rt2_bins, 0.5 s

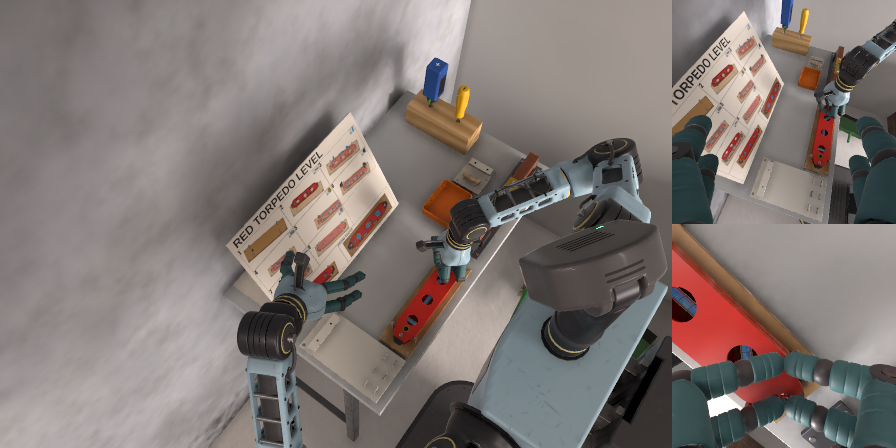R 328 -220 831, 9 10 -99, 70 -71 0, 0, tips 19 -7 108, 19 7 108, -19 8 109, -19 -8 109. L 435 82 1181, 17 -76 -63, -96 -28 9, 112, tips 19 66 131, 19 -66 131, -19 -66 131, -19 66 131. Base. Camera 114 412 2204, 31 -37 -88, -80 -60 -3

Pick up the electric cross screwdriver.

0 135 125 162 128 128 128 218 128 123 129 128 133 129 128 133 128 128 123 128 128 128 128 128 128 128 0 128 128 128 128 128 128 128 128 128 128 128 128 128 128 128
